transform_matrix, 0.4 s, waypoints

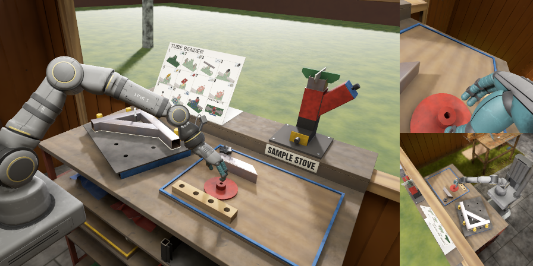R 478 -361 79, 33 -7 -94, -23 -97 -1, 44, tips 13 11 105, 17 68 105, 3 67 105. Base. Camera -133 -716 604, 72 50 -48, 59 -81 4
matrix: 0.913 -0.234 0.333 0.478 -0.224 -0.972 -0.069 -0.361 0.340 -0.012 -0.940 0.079; gripper: 0.044; thumb: 0.013 0.011 0.105; index: 0.017 0.068 0.105; middle: 0.003 0.067 0.105
base: 0.000 0.000 0.000

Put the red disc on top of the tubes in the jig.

matrix: 0.927 -0.173 0.332 0.474 -0.163 -0.985 -0.057 -0.373 0.337 -0.002 -0.942 0.070
